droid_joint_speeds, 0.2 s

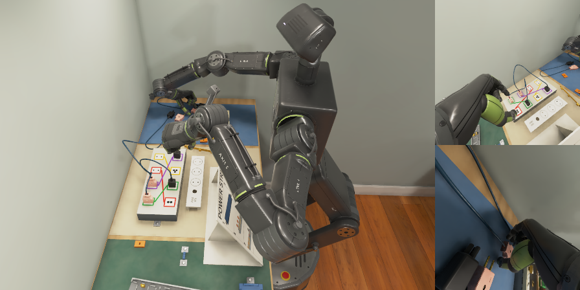R joints 82 15 -130 32 103 -106 105, 486 -331 816, -56 15 -81, -24 -97 -1, 30, tips 15 16 125, 15 77 125, 6 44 74, -10 40 67, -21 39 60. L joints 135 83 -102 132 98 -73 55, 368 248 1141, 1 -32 -95, -100 5 -3, 23, tips 15 -21 124, 15 -73 125, 6 -43 75, -10 -40 66, -22 -39 60. Torso joints 412. Base. Camera 161 869 1768, 11 -71 -70, -99 -16 1

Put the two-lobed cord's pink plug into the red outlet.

[0.16, 0.23, 0.03, 0.62, 0.01, 0.06, 0.35, 0.69, 0.000, 0.000, 0.000, 0.000, 0.000, 0.000, 0.000, 0.000, 0.000, 0.000, 0.000, 0.000, 0.000, 0.000, 0.000, 0.00, 0.00, 0.00, 0.01, 0.00, 0.00, 0.00, 0.76, 0.000, 0.000, 0.000, 0.000, 0.000, 0.000, 0.000, 0.000, 0.000, 0.000, 0.000, 0.000, 0.000, 0.000, 0.000, 0.000, 0.000, 0.000, 0.00]
